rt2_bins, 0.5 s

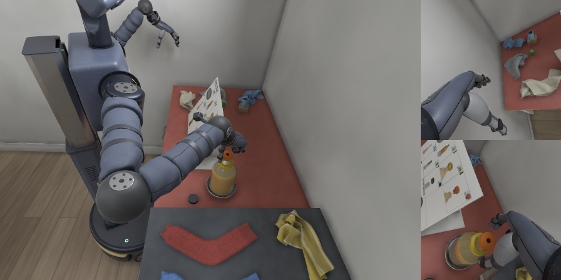R 383 -354 982, 0 0 -100, 92 38 0, 73, tips 15 3 124, 24 90 126, 6 91 125, -10 40 66, -21 40 59. L 406 455 1081, 0 0 -100, -100 0 0, 96, tips 15 12 123, 21 -106 124, 4 -106 125, -13 -107 122, -28 -104 102. Base. Camera 41 -807 1572, 36 63 -69, 90 -42 8

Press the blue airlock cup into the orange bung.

0 125 125 159 128 128 128 62 128 128 128 128 128 128 128 128 128 128 128 128 128 128 128 128 128 128 128 128 128 0 128 128 128 128 128 128 128 128 128 128 128 128 128 128 128 128 128 128
